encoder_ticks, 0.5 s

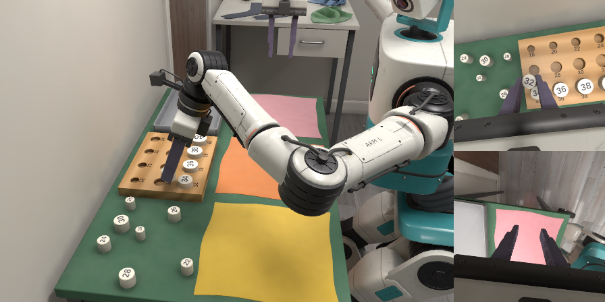R joints 122 53 -98 104 -63 99 -48, 414 -236 998, -1 9 -100, -98 -18 0, 50. L joints 90 59 -75 101 -103 93 50, 541 332 919, 33 6 -94, 18 -98 -1, 31. Torso joints 254. Base. Camera 200 1015 1468, 25 -80 -55, -95 -30 0
3437,2650,932,3228,1328,3174,1507,50,3074,2715,1195,3194,878,3103,2619,31,254,0,0,2048

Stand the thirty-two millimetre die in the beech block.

3436,2651,932,3228,1327,3173,1506,50,3096,2514,1162,3110,848,3116,2733,26,254,0,0,2048
